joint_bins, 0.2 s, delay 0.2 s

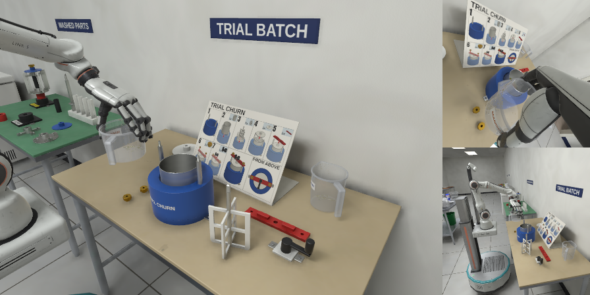R joints -12 -16 129 -64 77 63, 447 -52 254, -10 -8 -99, 54 -84 1, 134, tips 22 -10 174, 31 149 175, 6 141 179, -18 142 173, -39 140 150. Torso joints 458. Base. Camera -45 -884 641, 69 58 -44, 63 -77 -3

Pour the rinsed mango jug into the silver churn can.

115 151 107 127 136 136 222 128 128 128 128 128 128 128 128 128 128 128 128 128 128 128 128 128 128 128
